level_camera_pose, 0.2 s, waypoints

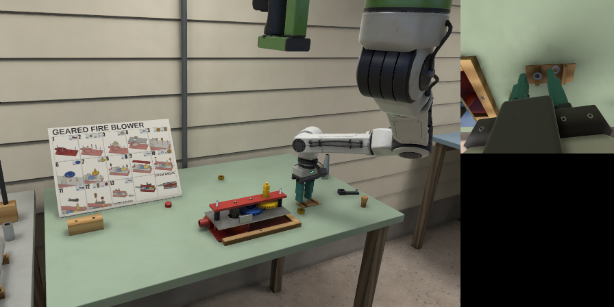R 290 577 1183, 0 100 0, 83 0 56, 34. Base. Camera 609, 1 33 94, 100 -4 0
R573644546500600500583500556034 B500500500

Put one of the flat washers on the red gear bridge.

R573646546500600500582500557034
